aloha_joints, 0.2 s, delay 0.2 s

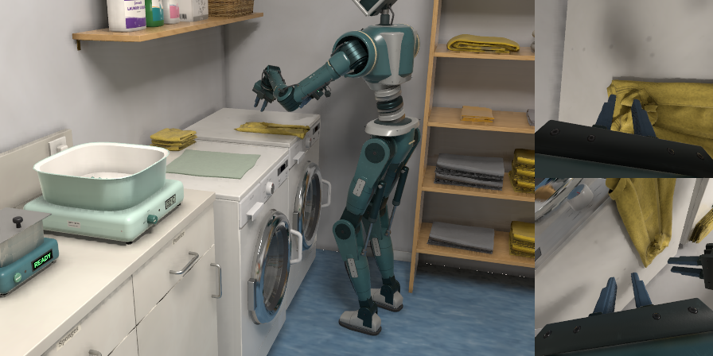R joints 73 50 -100 113 36 -37 -85, 495 -102 100, 55 45 -71, -5 86 51, 26. L joints 49 18 -50 82 35 -75 -40, 608 74 105, 49 -20 -85, -87 -14 -47, 28. Torso joints 480. Base. Camera -1025 2336 703, 54 -77 -32, -82 -57 0
[0.859, 0.315, -0.867, 1.437, 0.607, -1.303, -0.704, 0.26, 1.275, 0.868, -1.751, 1.980, 0.632, -0.645, -1.485, 0.24, 0.480, 0.000, 0.000, 0.000]

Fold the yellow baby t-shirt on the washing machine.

[0.849, 0.287, -0.809, 1.387, 0.644, -1.296, -0.628, 0.26, 1.314, 0.832, -1.731, 1.840, 0.933, -0.612, -1.455, 0.24, 0.480, 0.000, 0.000, 0.000]
